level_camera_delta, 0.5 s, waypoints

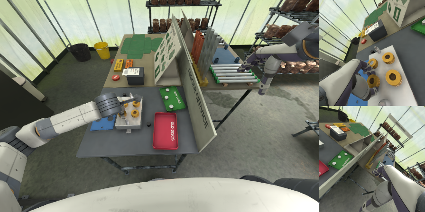R 307 245 306, 0 100 0, -10 0 99, 96, tips 15 -12 123, 21 106 124, 4 106 125, -13 107 122, -28 104 102. L -194 495 340, 0 100 0, 37 0 -93, 34, tips 13 -23 124, 24 -70 125, 7 -73 125, -9 -40 62, -21 -40 56. Base. Head -6 52. Camera 557, 0 79 61, 100 0 0

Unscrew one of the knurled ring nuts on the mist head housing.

R500500500 L500500500500436499484t508466488i498516496m499519493r499499495l500499496 B500500500
